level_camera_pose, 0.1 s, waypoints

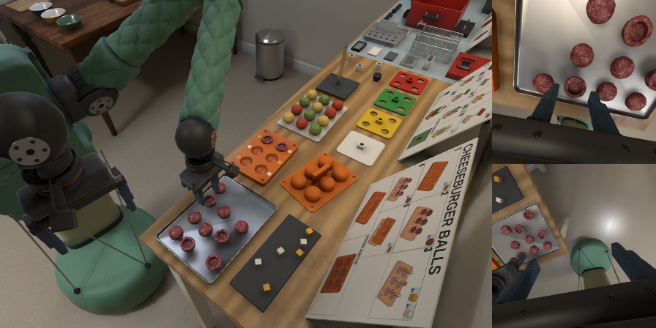R -265 440 264, 0 100 0, -76 0 -65, 110. L -128 668 486, 0 100 0, -61 0 -79, 45. Base. Camera 1579, -3 75 66, 100 4 0
R434610316500600500424500435110 L468667372500600500439500421045 B500500500

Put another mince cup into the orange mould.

L468671371500600500438500421045
